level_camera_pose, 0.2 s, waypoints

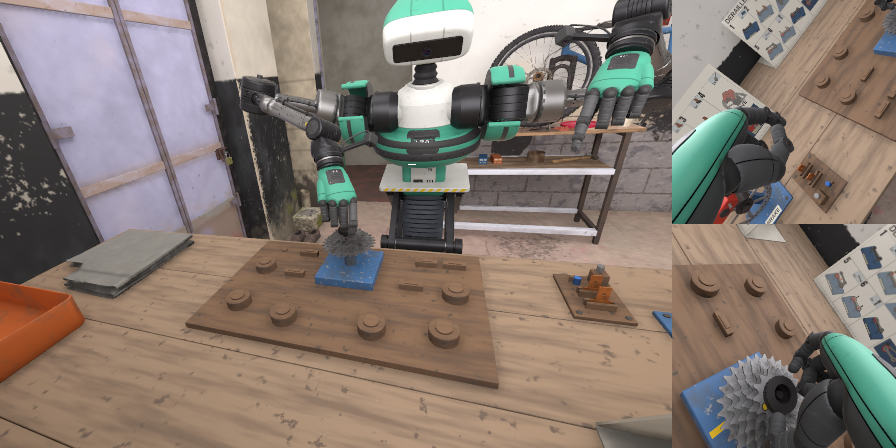R -4 299 597, 0 100 1, 19 1 -98, 30, tips 16 16 107, 16 77 107, 6 44 74, -10 41 65, -21 40 59. L 440 140 554, -1 100 1, 67 0 74, 0, tips 33 -78 94, 29 -110 122, 6 -40 64, -10 -38 59, -22 -37 54. Base. Camera 421, -4 43 90, 100 10 0
R499575399500600501519501402030t500500500i500500500m500500500r500500500l500500500 L610535389499600501567500574000t500500500i500500500m500500500r500500500l500500500 B500500500

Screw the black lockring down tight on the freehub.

R499575399500600500553500415030t499500500m500500499r500499500 Li500499500m500501500r500500501
